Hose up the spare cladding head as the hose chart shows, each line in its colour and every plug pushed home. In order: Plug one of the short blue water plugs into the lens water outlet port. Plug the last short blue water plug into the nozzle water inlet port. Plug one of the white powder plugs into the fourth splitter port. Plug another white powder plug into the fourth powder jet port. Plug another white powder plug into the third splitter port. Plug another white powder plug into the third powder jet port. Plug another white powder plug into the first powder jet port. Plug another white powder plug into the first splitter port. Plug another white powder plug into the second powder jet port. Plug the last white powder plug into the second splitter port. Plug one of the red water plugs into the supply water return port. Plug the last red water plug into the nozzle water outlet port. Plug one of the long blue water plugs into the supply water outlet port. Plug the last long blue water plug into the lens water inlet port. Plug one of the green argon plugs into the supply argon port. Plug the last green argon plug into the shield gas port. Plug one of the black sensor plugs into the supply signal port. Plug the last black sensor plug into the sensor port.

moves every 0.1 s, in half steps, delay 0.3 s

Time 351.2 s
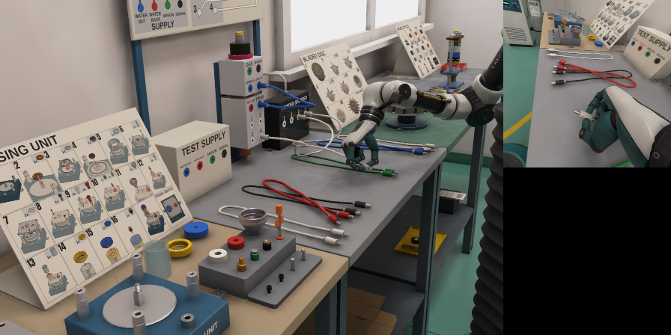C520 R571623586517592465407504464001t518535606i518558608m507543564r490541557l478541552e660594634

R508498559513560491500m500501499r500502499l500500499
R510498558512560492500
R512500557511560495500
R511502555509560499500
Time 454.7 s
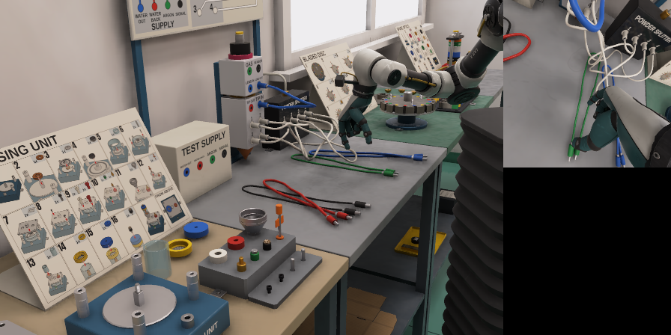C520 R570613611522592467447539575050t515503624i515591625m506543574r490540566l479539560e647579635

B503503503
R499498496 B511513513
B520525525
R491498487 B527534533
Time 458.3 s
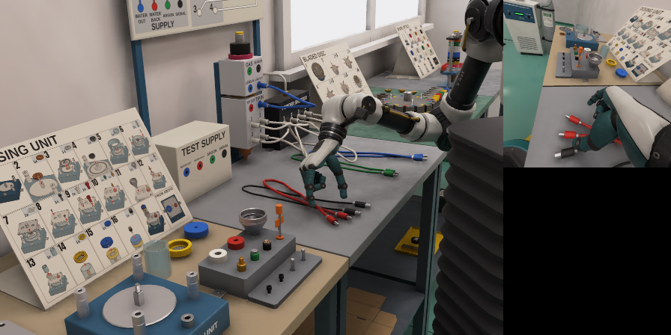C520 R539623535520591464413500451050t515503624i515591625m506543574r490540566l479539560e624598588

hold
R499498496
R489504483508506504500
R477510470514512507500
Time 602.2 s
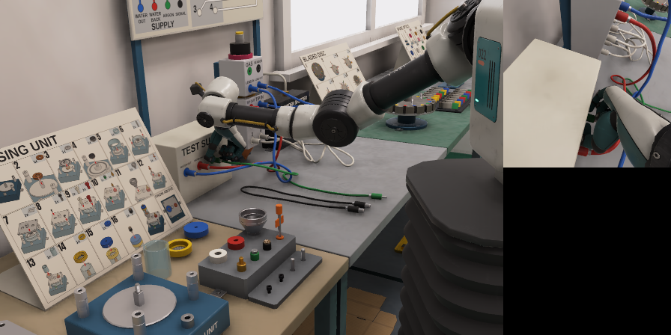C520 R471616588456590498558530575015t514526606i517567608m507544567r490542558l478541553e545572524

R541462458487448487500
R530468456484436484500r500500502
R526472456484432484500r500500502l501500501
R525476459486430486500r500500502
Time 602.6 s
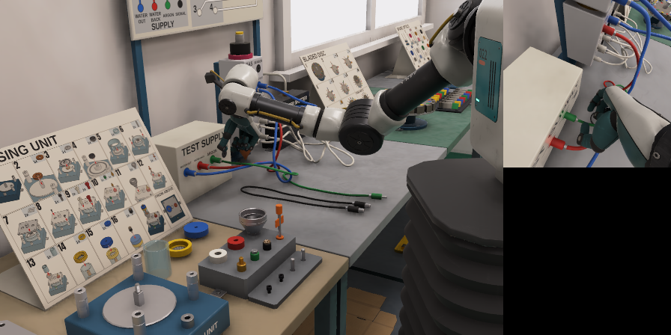C520 R481608584457590490546531583013t517527606i517567608m507543573r490541562l478540557e560579531

R525478459489432488500
R525478459491430489500r500499501l500499501
R525480459489430491500
R528484459490432492500
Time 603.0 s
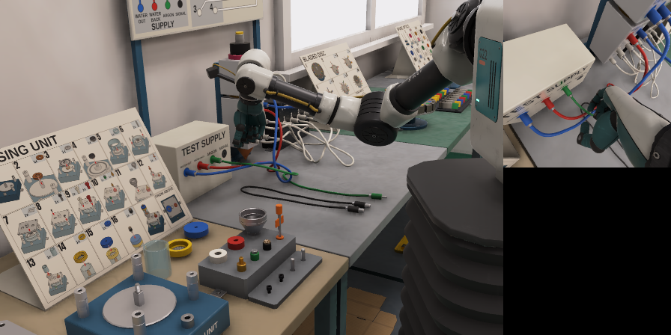C520 R487603574479591464506538592012t517528606i517567608m507543574r490541565l479540559e569576539

R531488460488432493500
R534488461488430493500
R534490461488430496500
R534492461486430497500
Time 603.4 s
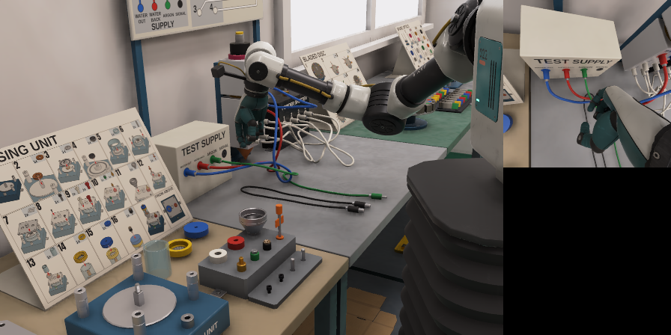C520 R494600565507589455463545581012t517528606i517567608m507543574r490540566l479539560e574572545

R533494463487436499500
R528494469488450501500
R520496479491464501500
R509496489496482501500
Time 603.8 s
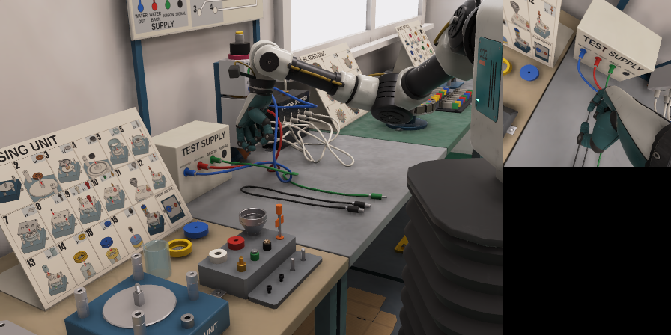C520 R502598557534584458429553547012t517528606i517567608m507543574r490540566l479539560e579568550

R504496495
hold
hold
hold
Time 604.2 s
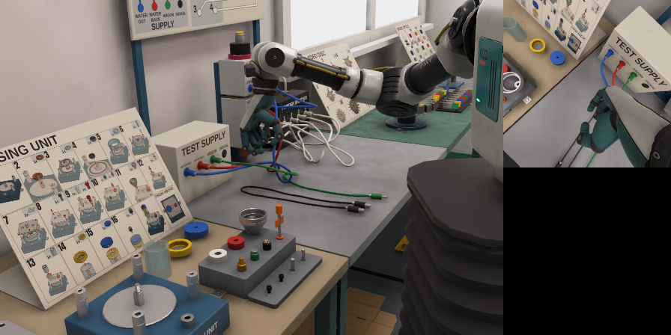C520 R507598553545582464419555523012t517528606i517567608m507543574r490540566l479539560e582565552

B495497500
B487491500
B479486500
B473482500
B468479499
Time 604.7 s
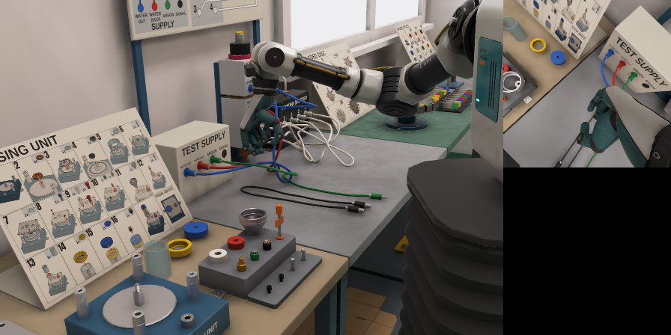C520 R507598553546581464420555522012t517528606i517567608m507543574r490540566l479539560e583565553

B467478499
B469479500
B473482500
B480486500
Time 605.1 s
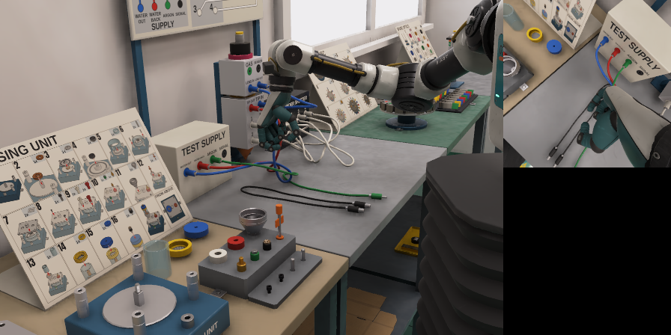C520 R519598560545582464419555522012t517528606i517567608m507543574r490540566l479539560e595565560

B489492500
hold
hold
hold
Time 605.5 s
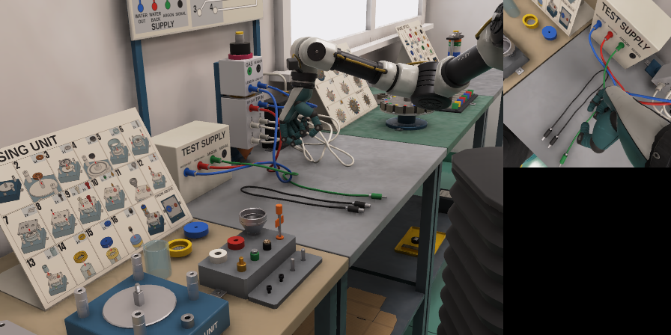C520 R532598568545582464419554523012t517528606i517567608m507543574r490540566l479539560e606565567

hold
hold
hold
hold
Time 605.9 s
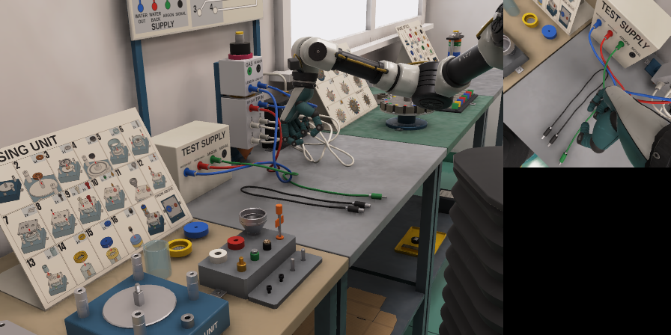C520 R532598568545582464419555523012t517528606i517567608m507543574r490540566l479539560e607565568

hold
R509500496497484502500
R521504496492466503500
R533506495488452503500
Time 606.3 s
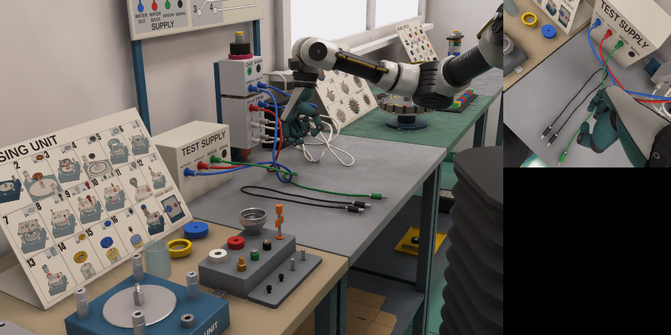C520 R532598568545582464419555523012t517528606i517567608m507543574r490540566l479539560e607565568

R539508493484444508500
R542508494482440509500
R543508493481440511500
R543510493478440514500
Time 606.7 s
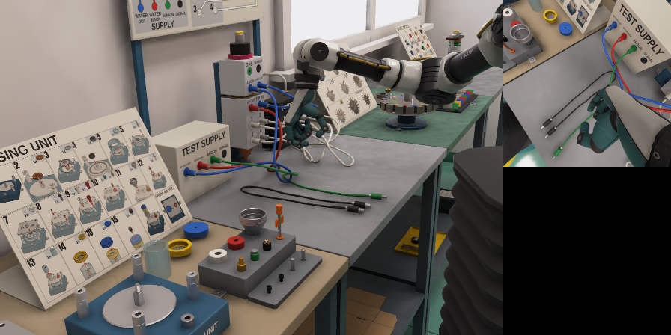C520 R536599568551581470416554501012t517528606i517567608m507543574r490540566l479539560e610563570

R544510494477442516500
R544508494477444516500
R546510493478446517500
R547514495476448518500
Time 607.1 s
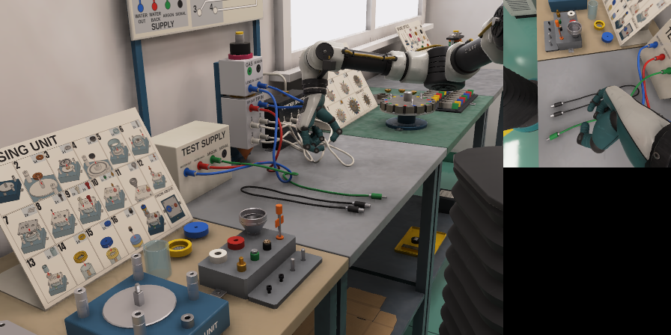C520 R545602567555582483422543455012t517528606i517567608m507543574r490540566l479539560e616556574

R549518494475450519500
R550528493474454522500
R552540492476458521500
R545556492481470515500
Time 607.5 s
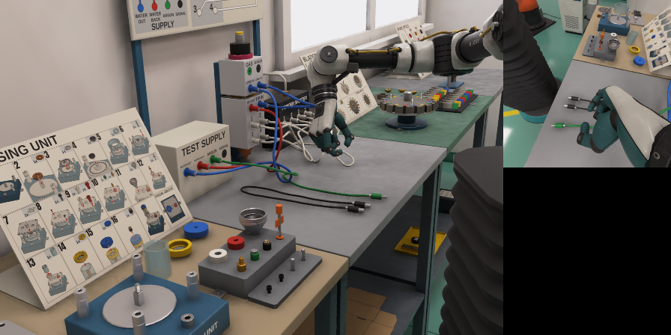C520 R555606567549586491444524421012t517528606i517567608m507543574r490540566l479539560e620548577

R537564490489484509500
R523554492497494502500
R513534494
R506514494
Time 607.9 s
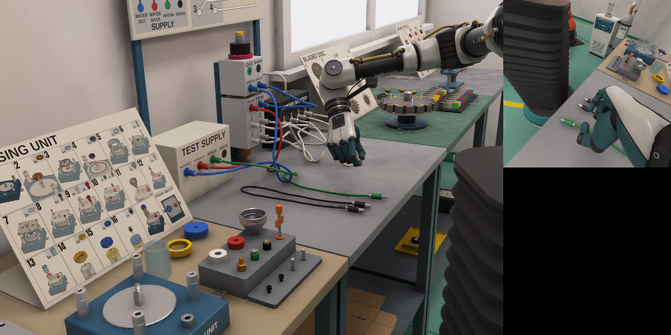C520 R565615565540591488468502405012t517528606i517567608m507543574r490540566l479539560e624546578

R503502498
hold
hold
R506516491500496500500
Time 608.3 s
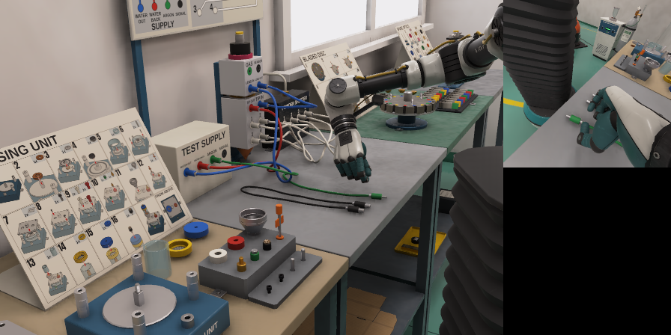C520 R568624564539591488471500404012t517528606i517567608m507543574r490540566l479539560e625553575

R514536486500492500500
R518542483500490500500
R515536487500492500500
R512528489501496502500
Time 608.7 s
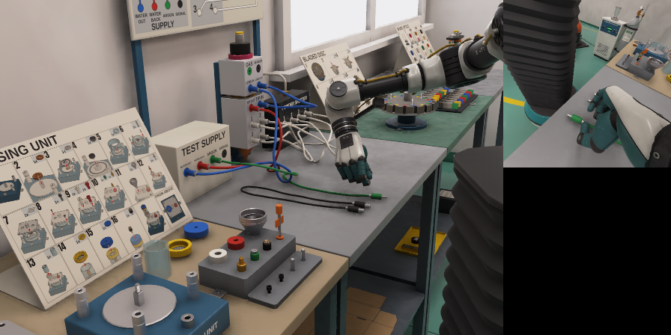C520 R569627563539591489473500404012t517528606i517567608m507543574r490540566l479539560e626555575

R510520493
R508512497
R506508498
hold
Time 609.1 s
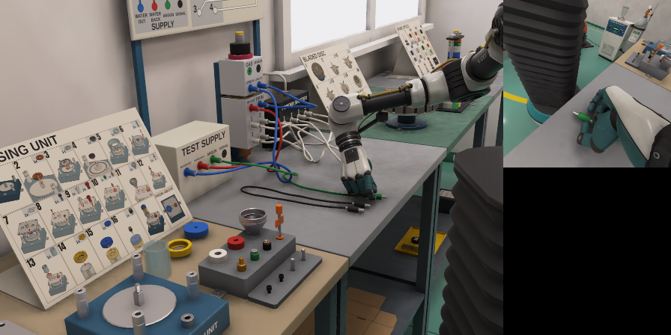C520 R572635561539591490477500403012t517528606i517567608m507543574r490540566l479539560e627563571

hold
hold
R501498497t500505501i501495501
R499496498
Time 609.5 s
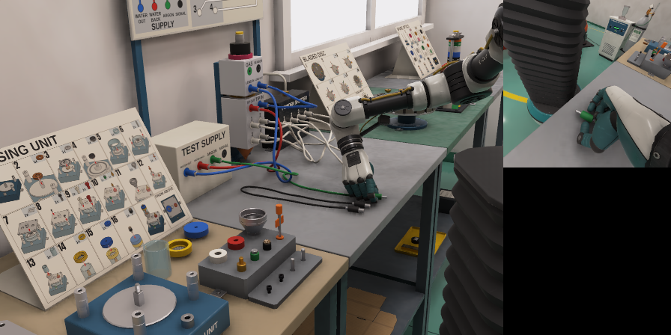C520 R573637561539592491477500403012t518528606i517566607m507543574r490540566l479539560e628564570

Ri501495500
R501496497i500495500
Ri500495500
Rt500501498i500496498
R499498498t501510494i502489493m500500498r500501498l501501498
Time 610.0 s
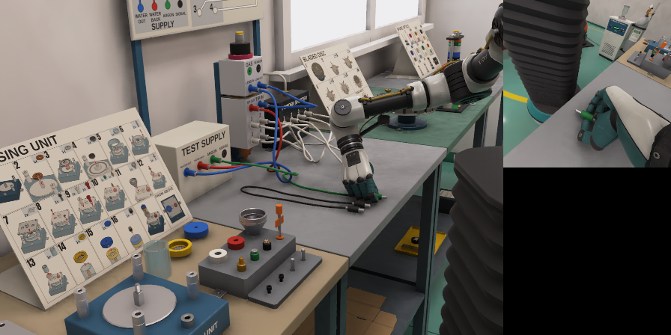C520 R573637561539592491477500403005t518532607i518561608m507543574r490540566l479539560e628564570

Rt502516491i503486490m500500497r500500497
Rt501511495i502490494m500500497r500500497l501500497
Rt501510496i502490495m500500497r500500497l501500497
Rm500500497r500500497
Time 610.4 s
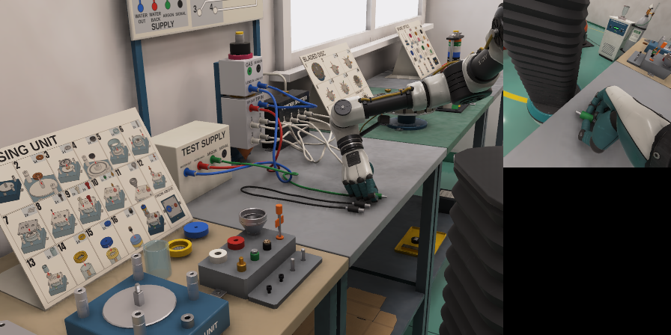C520 R573637561539592491477500403002t518533605i518558607m507543573r490540565l479539559e628564570

R502492499i502490495m500500497r500500497l500500498
R501472502m500500497r500500497l500500498
R501450504
R488430503503506501500m500500497r500501497l500501498
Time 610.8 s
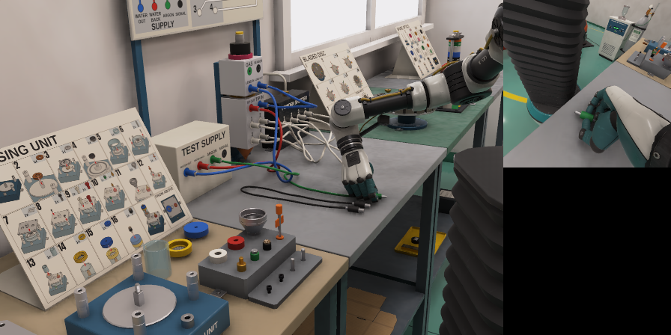C520 R573637561539592491477500403002t518534606i519558607m507543569r490540561l479539555e628564570

R472418502508514497500
R452424503512524497500t502511495i501488494m500501498l500501498
R433436508517534496500t502510495i501489494m500501498r499501499
R424442512518542498500t502509495l500501499
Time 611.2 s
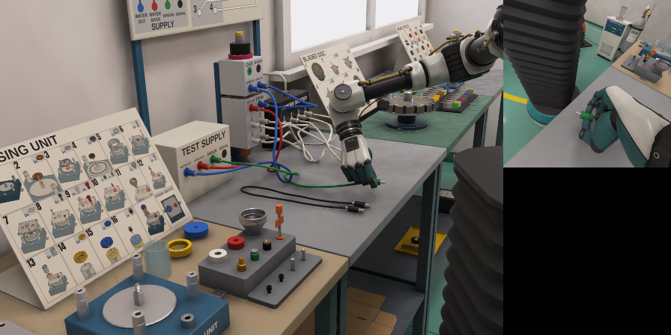C520 R571625562539592491474502403002t517534606i520558608m507543565r491541558l479540553e627552576

R426448511516544499500t502511494i501488493m500501499r499502499
R427450513516546502500t502513493i501486492
R428450512513548501500t503515492i501484490
R431450515513548501500t504518490i501482488
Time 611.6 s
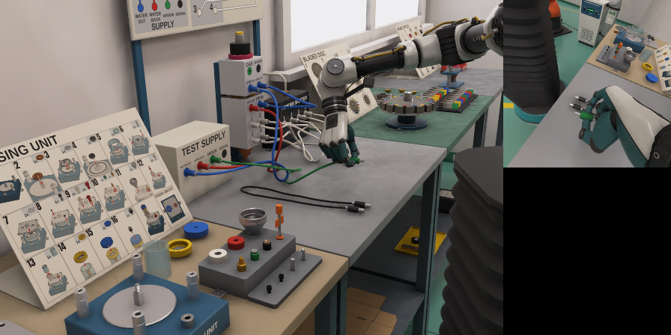C520 R557612565539592492450514415002t518534606i520558608m507544563r490542556l478541551e623543578

R433452516511550502500t503515492i502485491
R436454516508552502500t503518490i504483489
R439454517507552503500t503520488i504481487
R442454517505554504500t504522486i505479485
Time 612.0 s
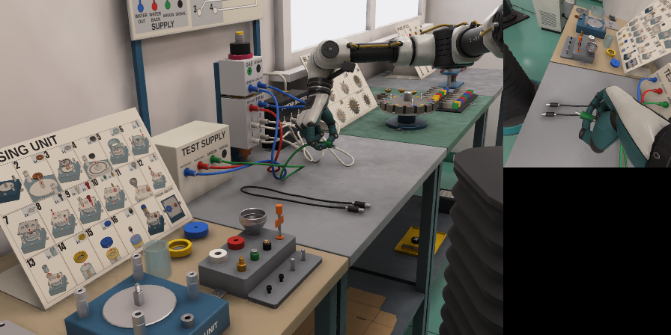C520 R541601568535593488423521440002t518534606i518557607m507545563r490543556l478541551e620545578

R446454517505552504500
R458462513502542503500
R472474509499528503500
R486486504501514502500t503520488i504481487
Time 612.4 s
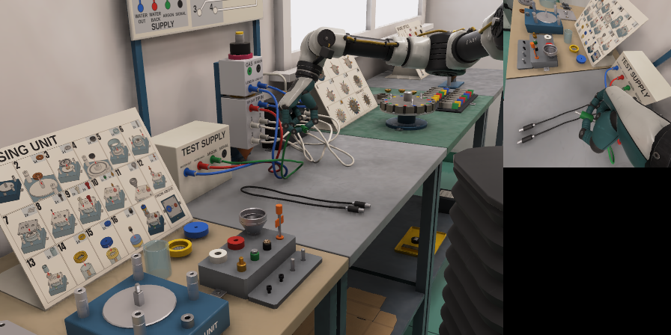C520 R527592572527594479405521475002t518535605i518557607m507545563r490543556l478541551e616549577

Rt502516491i503484490m500501499r500501499l500501499
Rt502511494i503488493m500501498r500501498
Rt502509496i502490495m500500499r500501499
Ri502490494
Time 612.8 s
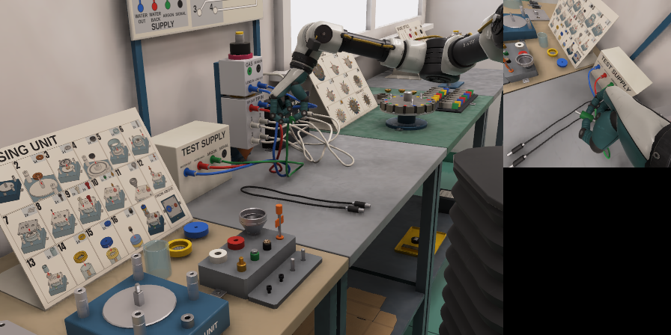C520 R522588574521594475402520493002t518535605i518557607m507545563r490543556l478541551e613552575

Rm500500501r500500501 B505497500
B514492500
B524487501
B528485501
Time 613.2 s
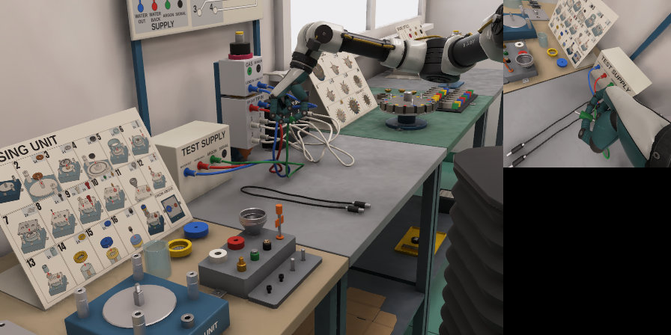C520 R522588574521595475402520493003t519534606i520558608m507545561r490544555l478543550e613552575

B524487501
R499496496500500500500 B512493501
hold
hold
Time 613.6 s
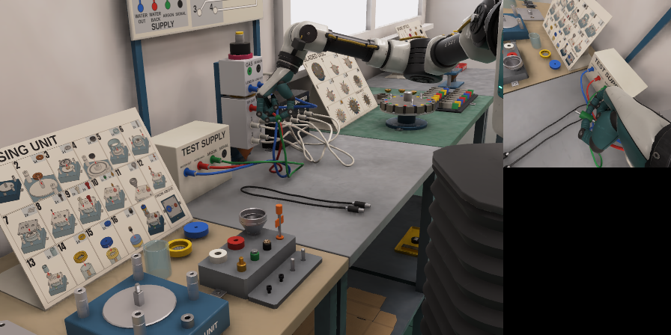C520 R511588580521594475402520492003t519534606i519558608m507546562r490543556l478543550e604552580

hold
hold
hold
hold
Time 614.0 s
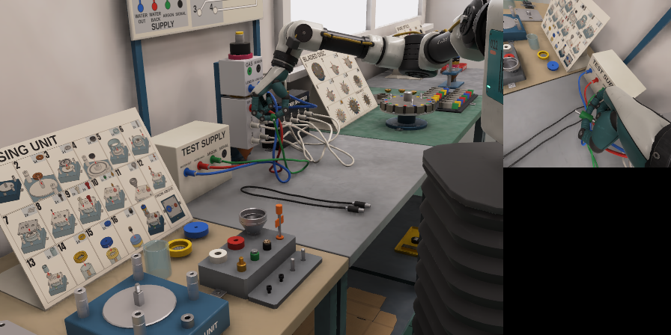C520 R511587579521595476402520492003t519534606i519558608m507546562r490543556l478543550e602550583

hold
hold
hold
hold
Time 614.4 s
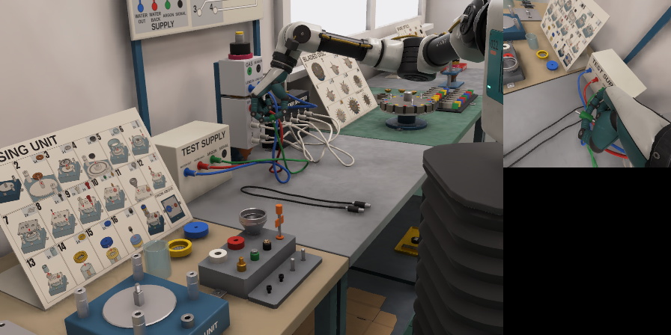C520 R509588580521594475402520492003t519534606i519558608m507546562r490543556l478543550e601552582

hold
hold
hold
R496490508503514498500
R490482517505532497500
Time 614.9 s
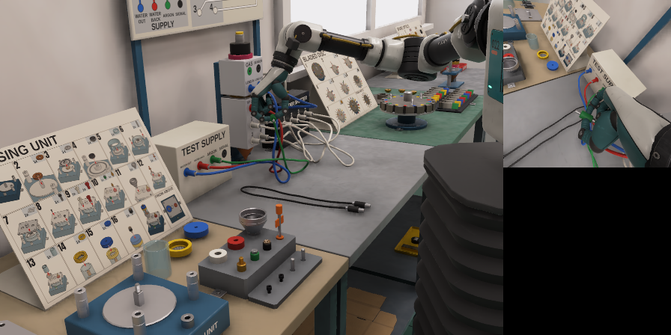C520 R510588580521595475402520492003t519534606i519558608m507546562r490543556l478543550e601552582

R485476527507546496500
R482472534508558494500
R480470535508564497500t501511494i502489493
R483468536510564501500t501514493i503487492m500499501l501499501
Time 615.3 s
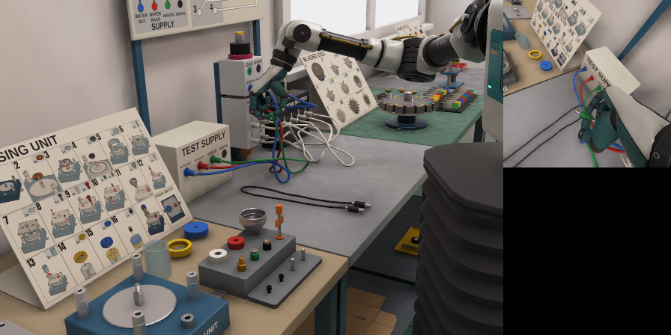C520 R508586582520595474402521504003t519534606i519558608m507546562r490543556l478543550e601552582

R487466535512564504500t501516491i503485490
R492466534512564507500t502518490i504483489
R497466536514566510500t502520488i504481486
R502468535517564510500t503522487i505479485
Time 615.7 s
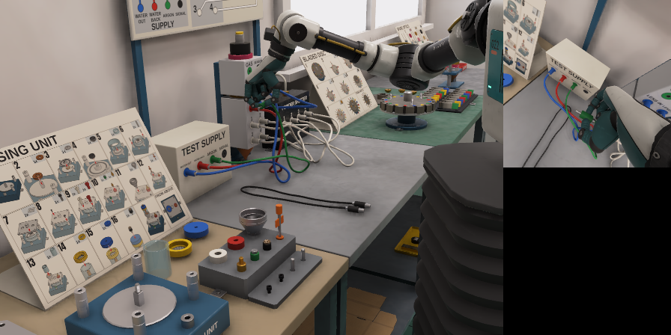C520 R504580590509596473415522548003t519534606i518557608m507545562r490543556l478542550e596557579

R509468535519562514500
R515468533522562514500
R522472533523560513500
R528476534523560513500
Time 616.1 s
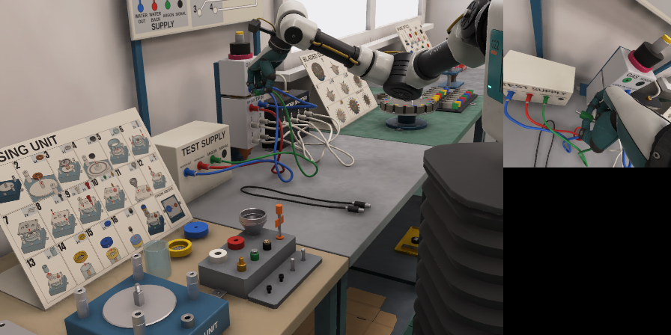C520 R502574599491598482447511584002t518534606i519557607m507545563r490543556l478542551e591562576

R533482535522560514500
R535486534521560513500
R538492535519560511500
R535494534518562509500
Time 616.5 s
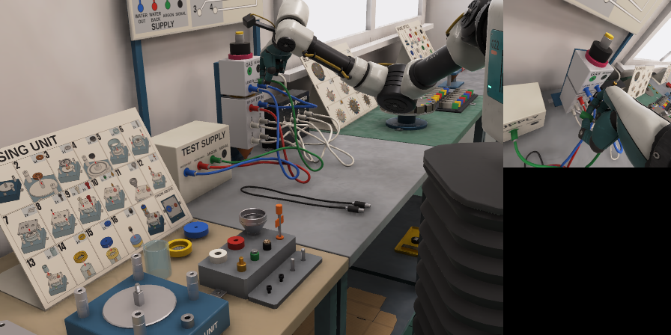C520 R506568608477597505490492599002t518534606i518557607m507545563r490543556l478542551e587568570

R521496532513554506500
R505496526506542501500
R491496518502522499500t502520488i504481486m500500499
R482496512502504499500t502518490i504483488
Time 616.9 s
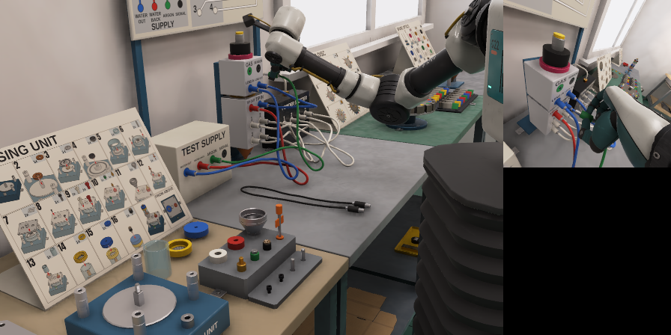C520 R513566617476592530536480591002t519535606i518557607m507545563r490543556l478542551e581573564

R489496505t501513493i503486491m500501498r500500499l500501499
Rt501509496i502490494m500501499
hold
Rm500500501
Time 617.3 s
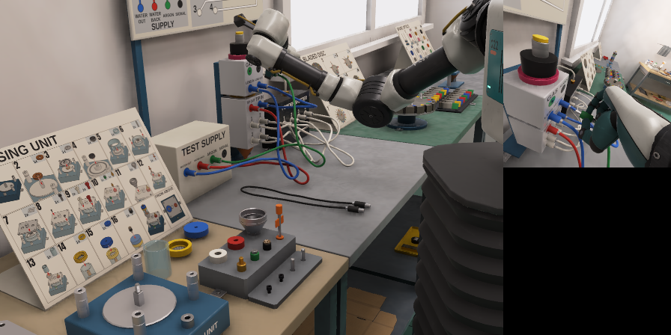C520 R512566622481591536552478582002t519534606i519557608m507545562r490543556l478542551e571572559

hold
hold
hold
hold
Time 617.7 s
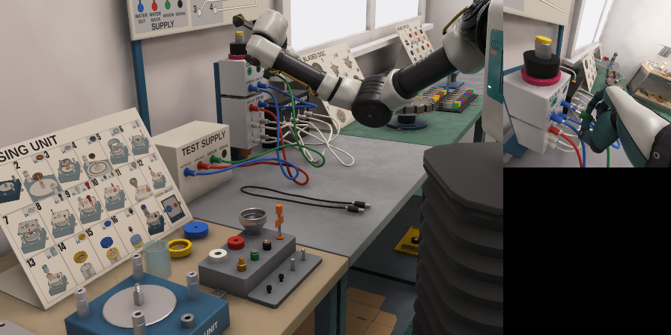C520 R511566623481591537552478582003t519534606i519557608m507546561r490543555l478543550e570571558

R486496512497500495500
R470498523494500492500
R464498522496498493500t501511495i502488493r500500501l500499501
R470496516t501513493i502486491
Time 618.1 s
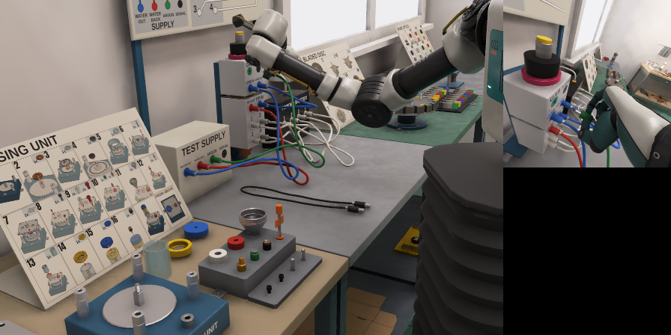C520 R511566623482591536552477582003t519534606i520557608m507546562r490543555l478543550e570571558

R479492512i499487491
R488492508t502511495i496489493
R495494503t503513493i501487491
R497496502t502510495i502490494r500500499
